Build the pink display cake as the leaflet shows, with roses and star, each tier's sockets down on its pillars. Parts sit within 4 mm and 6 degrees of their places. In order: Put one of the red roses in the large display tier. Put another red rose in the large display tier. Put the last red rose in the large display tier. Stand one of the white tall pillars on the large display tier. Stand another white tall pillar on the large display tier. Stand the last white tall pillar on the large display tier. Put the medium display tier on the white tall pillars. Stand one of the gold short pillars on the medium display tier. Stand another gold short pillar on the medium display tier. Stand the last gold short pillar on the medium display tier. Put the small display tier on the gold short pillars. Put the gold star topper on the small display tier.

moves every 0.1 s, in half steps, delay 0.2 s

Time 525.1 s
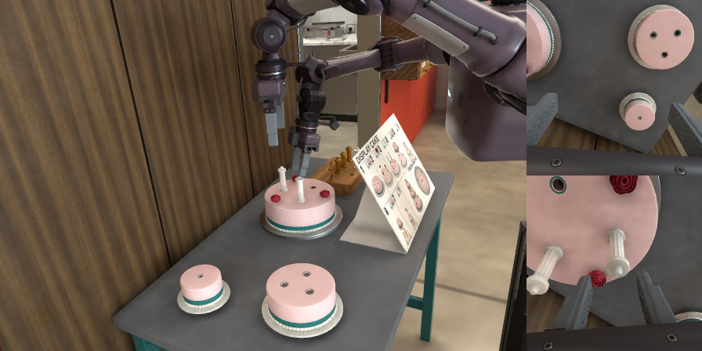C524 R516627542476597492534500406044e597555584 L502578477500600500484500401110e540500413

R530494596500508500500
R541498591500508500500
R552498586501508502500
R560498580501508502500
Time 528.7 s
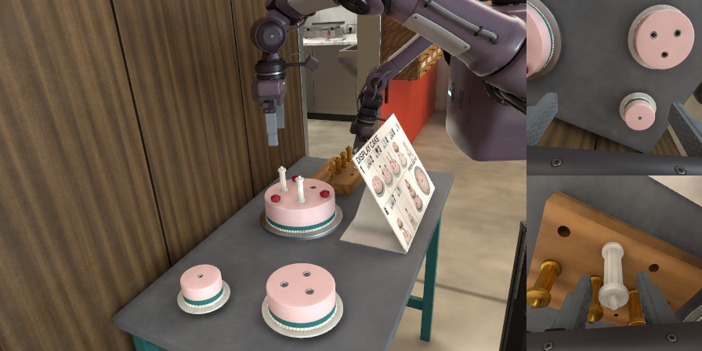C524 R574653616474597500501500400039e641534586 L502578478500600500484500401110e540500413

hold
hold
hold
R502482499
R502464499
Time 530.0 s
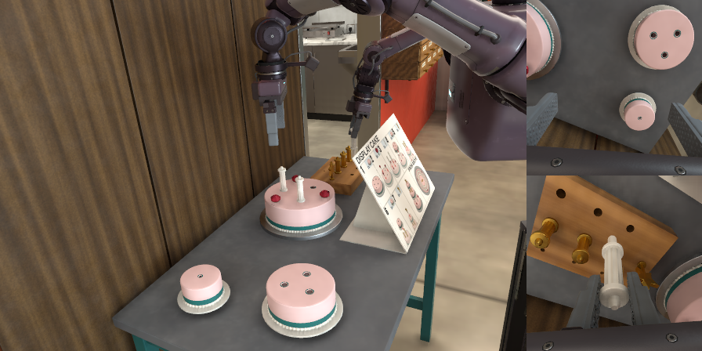C524 R567626608474596499506500400025e649529582 L502578478500600500484500401110e540500413

R437468422500492500500
R434482421500494500500
R433494419500494500500
R433502419500494500500
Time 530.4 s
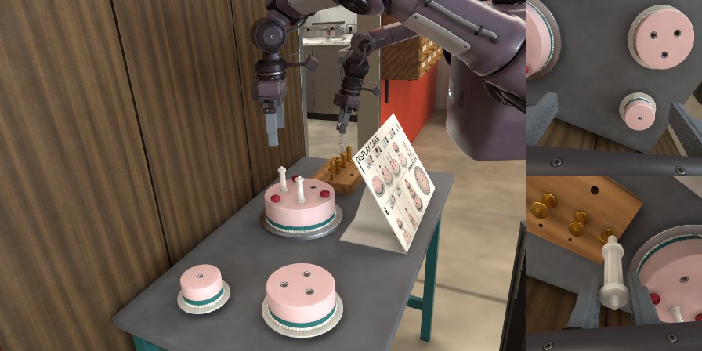C524 R551619590474597497511500401025e643533585 L502578478500600500484500401110e540500413

R435512418500494500500
R436520420500494500500
R437528423500494500500
R443532430500494500500
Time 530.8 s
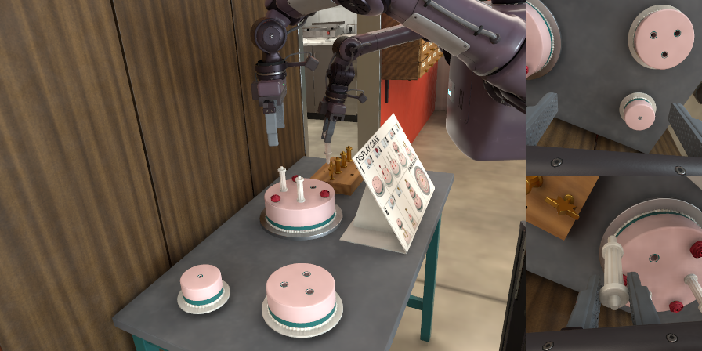C524 R538622574474597496516500401025e628541589 L502578478500600500484500401110e540500413

R456528443
R472520460501496502500
R491510480
R501502493
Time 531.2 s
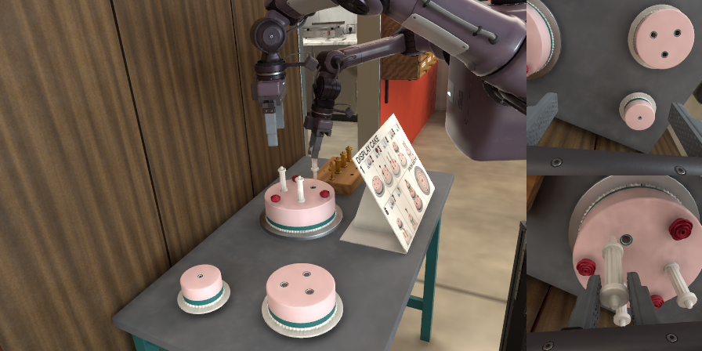C524 R528628562475597495519500402025e615549589 L502578478500600500484500401110e540500413

hold
hold
R498500490
R495500480
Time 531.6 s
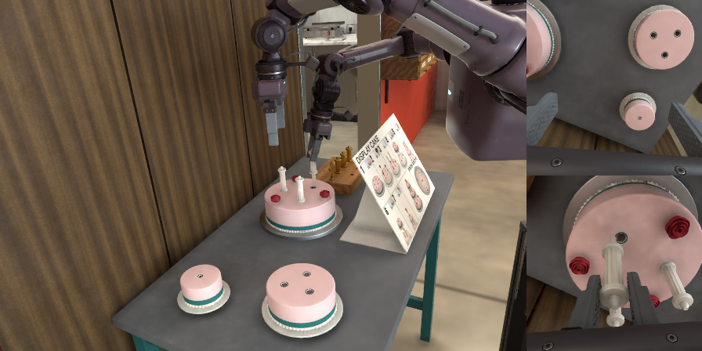C524 R528629561474597495519501402025e614549589 L502578478500600500484500401110e540500413

R497500479
R498500486500500500500
R501504493
R503510496
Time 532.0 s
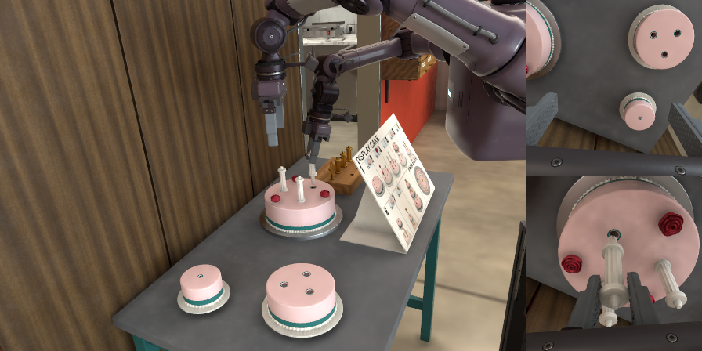C524 R526629558474597495520500402025e612550588 L502578478500600500484500401110e540500413

R504518498
R501526497
R501530497
R502530499
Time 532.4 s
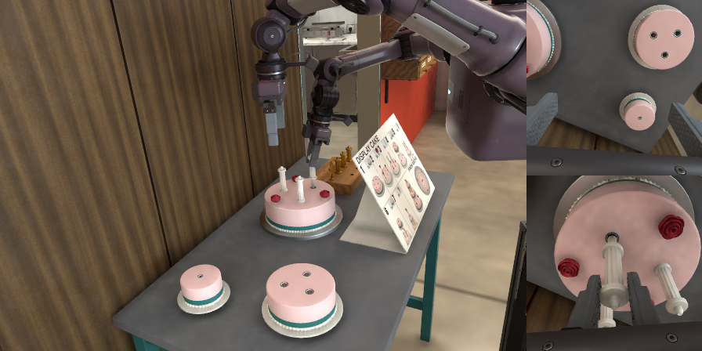C524 R527634558475597495520500402025e612551588 L502578478500600500484500401110e540500413

R504526498
R503520496500500500519
R501510497
R501502497
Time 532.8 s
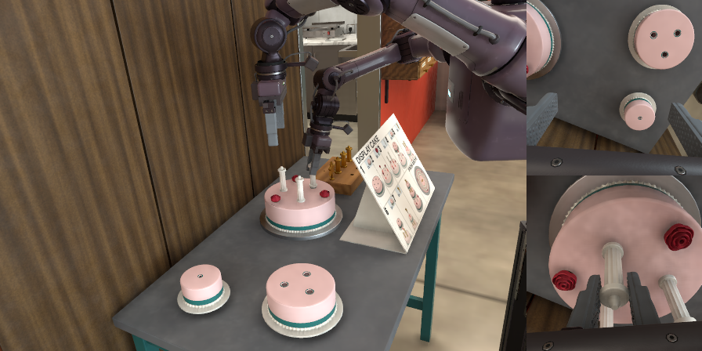C524 R527640558475597495519500402025e611553588 L502578478500600500484500401110e540500413

hold
hold
hold
hold
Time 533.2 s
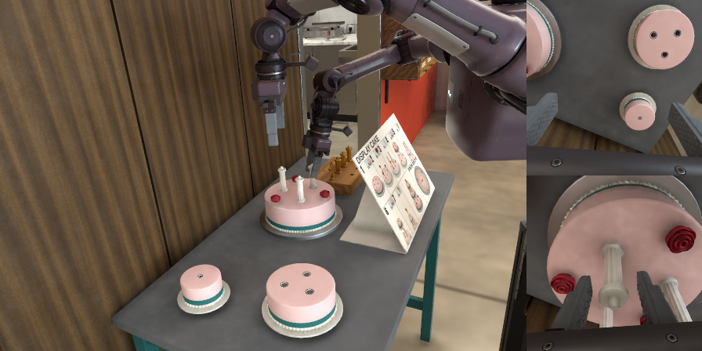C524 R527640558475597495519500402044e611553588 L502578478500600500484500401110e540500413

hold
R504482498 L506522480501510502497e501498484
R504466498e499488503 L510548460503520505493e496500460
R500450496 L515566442503528507500e488512442
R498440492500498500503 L516574435503532507490e485520436
R496440478500486500500 L515580433503534507500
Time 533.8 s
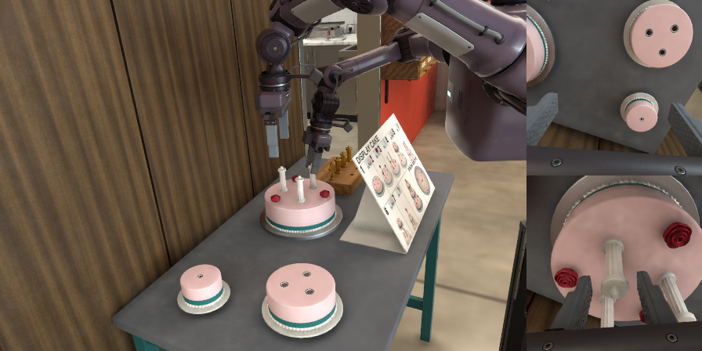C524 R527634558474597495519500402044e612551588 L504588471497600501471500404103e539500404

R490442460500474500505 L514582436504534509495
R485446441500468500500 L515582438504534509500
R481448427500464500503 L517580437503534507496
R480452419500462500500e437494488 L517580437505534506500e494548432
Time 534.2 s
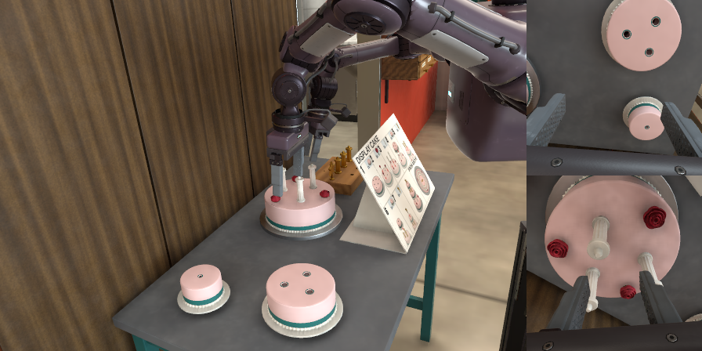C524 R524620548476596490538500408052e608550588 L507608455491599506444500417090e537506389

R478454415500464500500e431476484 L516580435507534506496e498556430
R478456415500464500500e429468480 L518580434507534506500e503564428
R478462415500464500505e429464476 L519580436507534506490e510576422
R480476419500464500500e429462471 L518580439507534506500e519582423
